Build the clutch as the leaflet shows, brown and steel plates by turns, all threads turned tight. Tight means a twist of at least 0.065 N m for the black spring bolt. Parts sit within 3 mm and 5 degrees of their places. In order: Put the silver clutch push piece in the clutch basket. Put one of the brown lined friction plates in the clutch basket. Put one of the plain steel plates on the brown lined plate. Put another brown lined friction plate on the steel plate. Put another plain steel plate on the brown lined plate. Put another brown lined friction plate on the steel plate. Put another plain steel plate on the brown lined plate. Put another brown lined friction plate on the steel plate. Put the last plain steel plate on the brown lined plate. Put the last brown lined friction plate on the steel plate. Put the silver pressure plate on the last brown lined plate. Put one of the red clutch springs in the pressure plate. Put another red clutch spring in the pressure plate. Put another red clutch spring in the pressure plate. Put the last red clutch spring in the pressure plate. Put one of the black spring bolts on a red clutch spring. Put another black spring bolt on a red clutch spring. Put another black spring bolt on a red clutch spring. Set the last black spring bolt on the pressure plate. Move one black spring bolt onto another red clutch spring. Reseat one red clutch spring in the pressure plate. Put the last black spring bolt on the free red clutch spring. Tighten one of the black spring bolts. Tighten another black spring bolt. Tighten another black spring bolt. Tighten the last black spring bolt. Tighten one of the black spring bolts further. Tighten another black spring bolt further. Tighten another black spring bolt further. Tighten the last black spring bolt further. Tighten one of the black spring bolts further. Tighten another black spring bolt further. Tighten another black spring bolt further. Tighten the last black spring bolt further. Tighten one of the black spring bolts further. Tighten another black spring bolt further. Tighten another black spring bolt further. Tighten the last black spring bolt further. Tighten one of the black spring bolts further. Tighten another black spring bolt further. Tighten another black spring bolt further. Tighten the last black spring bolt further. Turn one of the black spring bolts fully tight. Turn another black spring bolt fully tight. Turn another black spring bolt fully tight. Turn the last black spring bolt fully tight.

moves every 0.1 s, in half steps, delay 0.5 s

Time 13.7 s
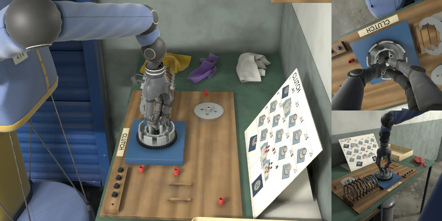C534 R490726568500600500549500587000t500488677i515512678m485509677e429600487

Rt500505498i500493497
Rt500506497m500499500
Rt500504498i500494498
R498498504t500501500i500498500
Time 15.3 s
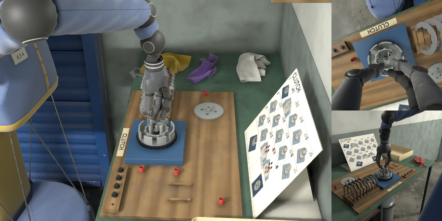C534 R490717570501600501546499589008t500484676i515516678m485512677e426595488

R498480633493482500500e559472620
R499490635488488501500e560474639
R499496632486492500500e560482649
R500500626484494501500e561500647
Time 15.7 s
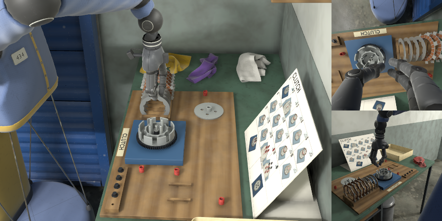C534 R489707592501600505520495598007t500484676i515514678m485513678e431588500

R500500619484498501500
R501502614484498501500
R500502615483498500500
R500510598486498500500e509492645
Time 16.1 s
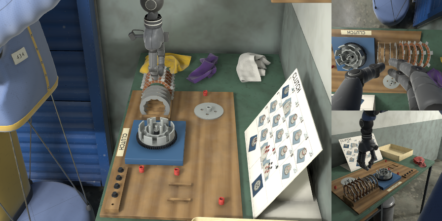C534 R489704619500600496510504599007t500484676i515514678m485514678e444581529

R499520576490500500500e500494615
R500526542494500499500e504506565
R498526518
R500518503
